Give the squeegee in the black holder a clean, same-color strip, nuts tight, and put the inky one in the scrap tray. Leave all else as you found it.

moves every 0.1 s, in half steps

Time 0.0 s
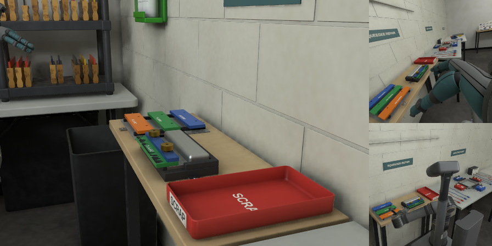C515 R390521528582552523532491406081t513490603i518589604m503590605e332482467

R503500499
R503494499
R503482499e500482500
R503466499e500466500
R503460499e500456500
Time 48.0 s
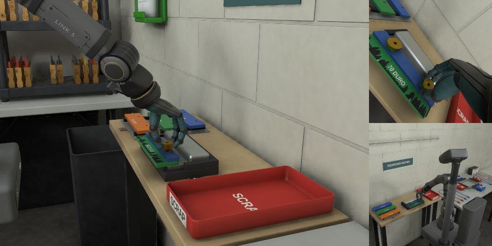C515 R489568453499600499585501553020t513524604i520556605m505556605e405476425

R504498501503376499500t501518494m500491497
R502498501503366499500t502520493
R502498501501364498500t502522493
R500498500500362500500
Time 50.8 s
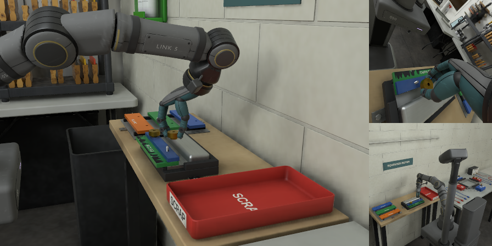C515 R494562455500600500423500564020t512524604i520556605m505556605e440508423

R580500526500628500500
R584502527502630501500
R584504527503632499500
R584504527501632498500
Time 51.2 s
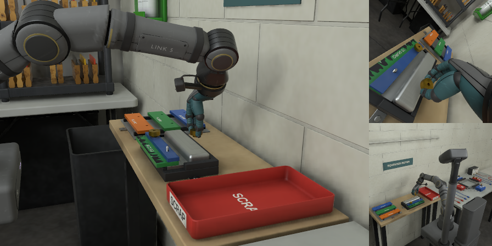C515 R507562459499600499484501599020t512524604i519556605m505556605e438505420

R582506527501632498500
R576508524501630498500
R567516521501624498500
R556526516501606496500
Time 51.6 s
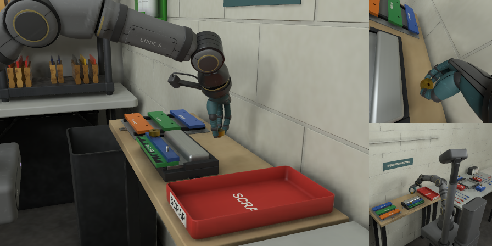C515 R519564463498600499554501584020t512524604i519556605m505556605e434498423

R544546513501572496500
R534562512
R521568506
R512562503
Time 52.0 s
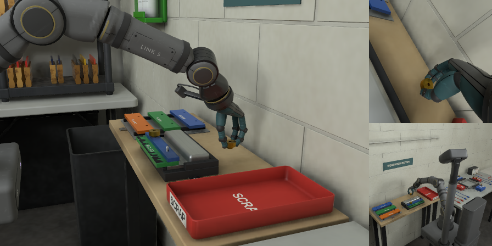C515 R525571465499600500577500564020t512524604i519556605m505556605e436500429

R504550501
R500536500
R500520500
hold
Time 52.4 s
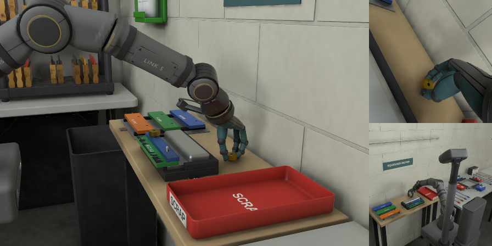C515 R526579466500600500578500563020t512524604i519556605m505556605e438503429

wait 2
Rt502518494i499490497m500492497
R500496500t501508498i499495499m500496499
Rt500499500i500501500m500501500
R500492500500502500500t500499500
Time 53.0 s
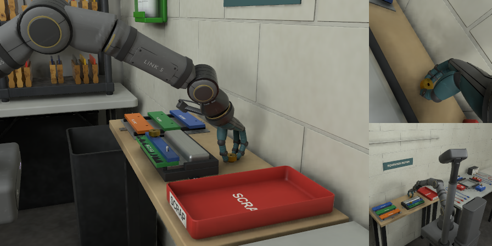C515 R526580466500600500577500563021t512523604i520557605m505556605e438503429

R500480500500506500500t500499500i500502500m500502500
R498462499500514500500t500499500i500502500m500502500
R498440499498538499500t500497500i500504500m500504500
R493424501497568501500t500493500i500506500m500506500
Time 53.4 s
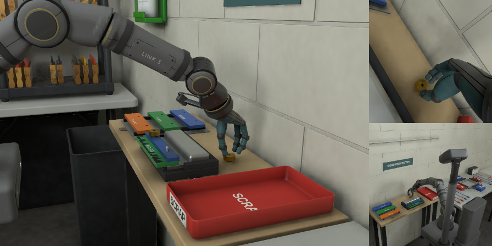C515 R526575466500600500582500557026t512521604i520560605m505559605e435499431

R477418508499596502500
R455420514500616500500
R426438522501626498500t501497500
R403458528500630496500
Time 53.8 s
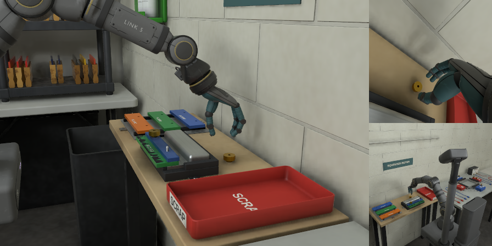C515 R520564468497600500600503503037t512515604i520565605m505564605e423489450

R387474530500632496500
R382484530498632495500
R394490527495632496500
R411494522494632498500
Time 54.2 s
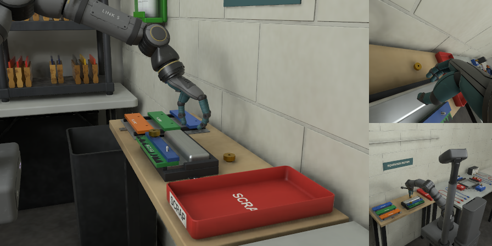C515 R502561473499600502576502435038t513514604i520565605m505564605e408489468

R427498520496634500500
R434500519497634501500
R439502518499636502500
R439504517499634504500
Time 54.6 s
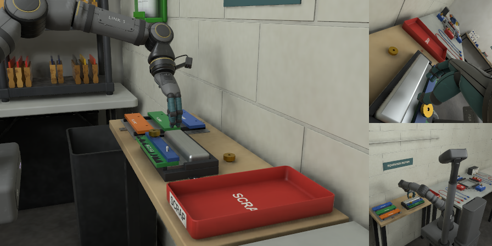C515 R491560476502600501512501401038t513514604i520565605m505564605e411499476

R445504514499624504500
R452502513499610504500
R461502510500584504500
R472502506500562504500
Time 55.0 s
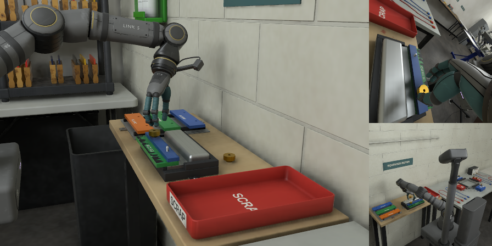C515 R483561479502600500450501413038t513514604i520565605m505564605e419507476

R484500502500536504500
hold
hold
R498500499
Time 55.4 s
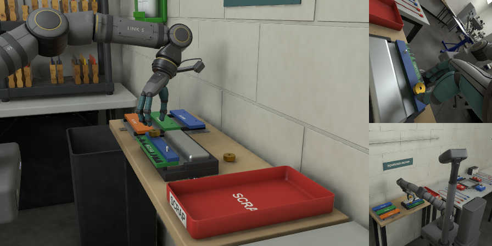C515 R480561479500600500437500422038t513514604i520565605m505564605e421508475

hold
hold
R501512498t500503500i500499500m501499500
R501524498t500510499i500496500m500495499
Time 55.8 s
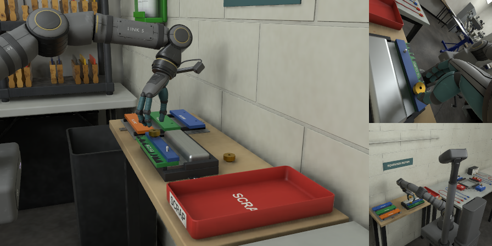C515 R480561479500600500437500422038t513514604i520565605m505564605e421508475

R501532498t500503500i500499500m500498500
R500532500t500499500m500501500
R500528500i500501500m500502500
R499524497
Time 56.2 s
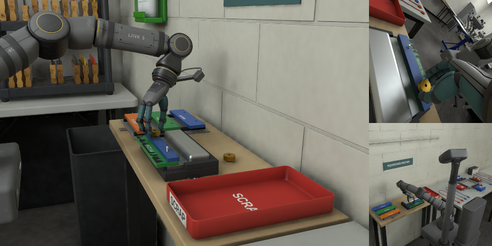C515 R480567479499600500437500422034t513517604i520563605m505563605e422510476

R501516498
hold
hold
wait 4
R501498496
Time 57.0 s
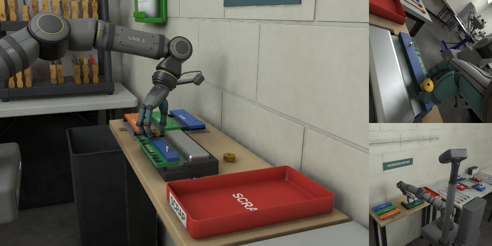C515 R480568479500600500437500422035t513516604i520563605m505563605e422511476

hold
hold
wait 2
Rt500505500i500495500m500495500
R498498499500498500500t500511500i500489500m500489500
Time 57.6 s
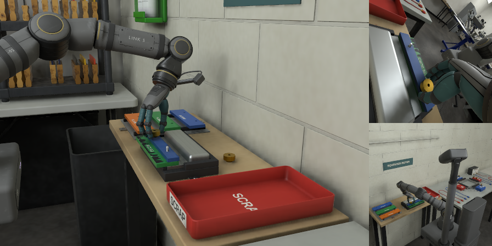C515 R480568479500600500437500422035t513516604i520563605m505563605e422511476

R498498499500494500500t500511500i500488500m500489500
R501498498500490500500t500502500i500499500m500499500
R501498498500482500500t501509498i499499499m500498498
R501500498501470498500t501517494i499495497m500494496
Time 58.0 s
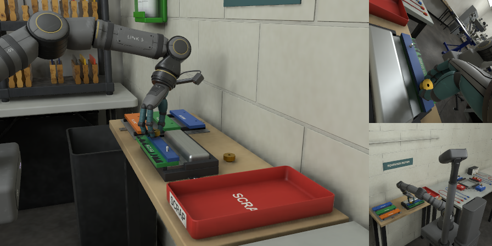C515 R480568479500600500441500419022t513522605i520556605m505557605e421510476

R501500498500452500500t501520493i499492497m500492496
R501498498500430500500m500492497
R501498498500406500500t500519494i499490498m500490497
R501498498500384500500e408434510
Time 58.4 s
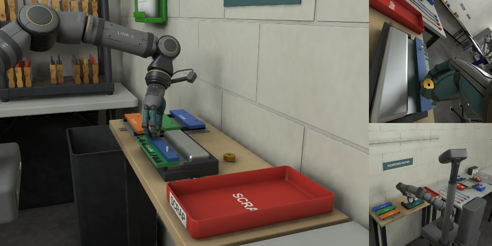C515 R480568479500600500472500404019t514524604i520555605m505557605e413505479

R501498498500372500500
R500498500500366500500
R500498500500364500500
R500498500500362500500
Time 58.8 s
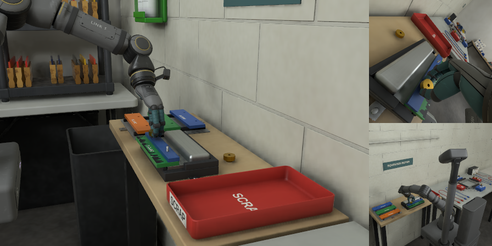C515 R481568479500600500543500410019t513523604i520554605m506556605e398492476

R500498500500362500500
R500500500500362500500
R498500499500362500500
R497502501502366501500
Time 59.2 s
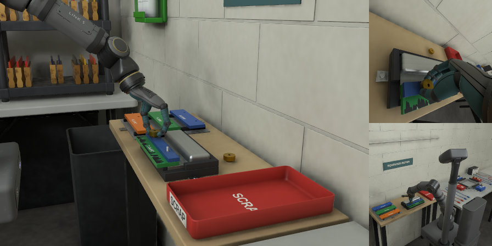C515 R480568479499600499594501466019t513523604i520554605m506556605e393480462

R497500501503386499500
R500498500503410499500
R500498500501426498500
R501498498501434498500e528494436
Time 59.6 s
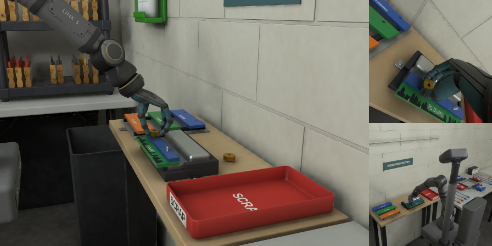C515 R480568479499600499597501524019t513524604i520554605m506556605e397474446

R503500499501436498500
R503500499500436500500
R503498499502432501500
R502498501502430501500e537510457
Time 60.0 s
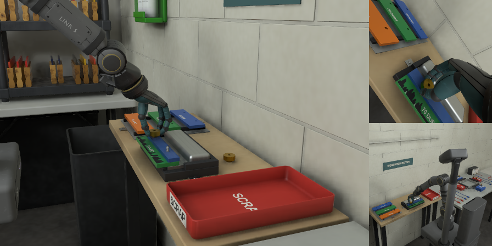C515 R480568479500600498582501557019t513524604i520554605m506556605e402474437

R502498501504416501500
R504498501504394501500
R504498501504376501500
R504498501504366500500
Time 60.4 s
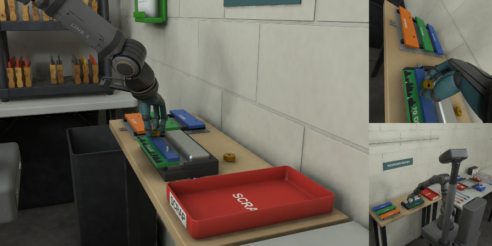C515 R480568479500600499542501591019t513524604i520554605m506556605e411478431

R503498499502364501500t501520492i499493497
R503498499502362501500
R503500499500362500500
R503498499500362500500
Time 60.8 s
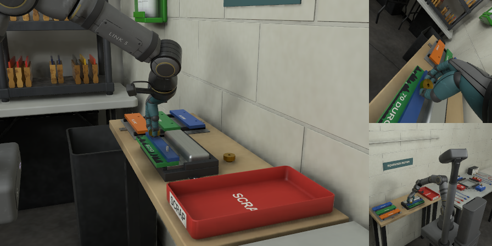C515 R480568479500600500476500597019t514523604i520554605m506555605e426488428

R501498498499364502500
R501498498499364502500
R501498498499364502500
R501498498497364501500
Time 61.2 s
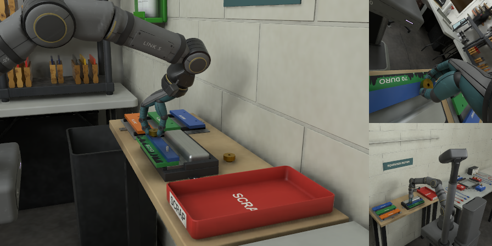C515 R480568479501600501410500544019t514524604i520554605m506555605e437502436

R500498500497394501500
R500498500497436501500
hold
hold
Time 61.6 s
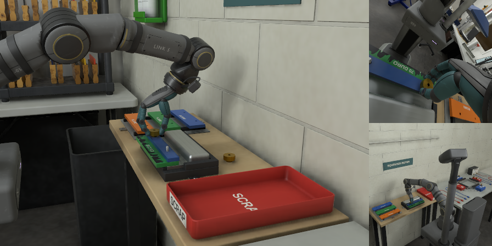C515 R480568479500600501400500500019t514524604i520555605m506556605e440509443

hold
hold
R500498500500504500500t499513497i499495499m499494498
R500498500500514500500t500503500i500499500m500498500
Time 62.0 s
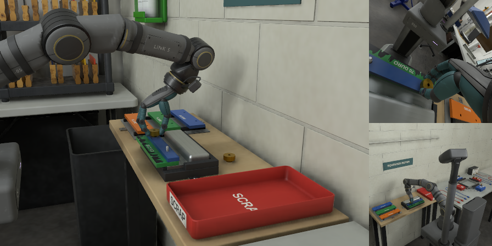C515 R480568479500600500400500500020t514523604i520555605m505556605e440509444

R500498500500534500500t500499500i500501500m500501500
R500498500500560500500t500499500i500501500m500501500
R498500499500592500500t500499500i500502500m500502500
R498498499500622500500t500498500i500502500m500502500
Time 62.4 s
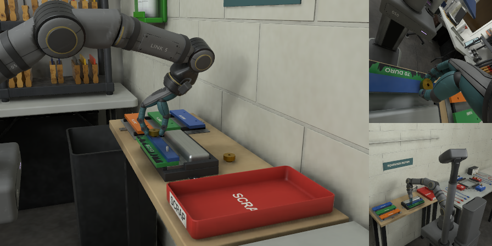C515 R480568479500600500404500527024t514521604i521557605m505558605e439505439

R499498497500640500500t500495500i500505500m500505500
R501498498500650500500t500495500i500505500m500504500
R501498498500652500500t499496500
R501500498502654501500t499498500
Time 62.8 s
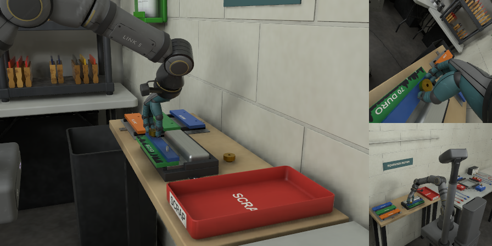C515 R480568480500600499462501593034t513516604i521562605m505562605e429491429

R501500498502654501500t499500500
R500500496500652500500
R500500496500648500500
R500502494500642500500
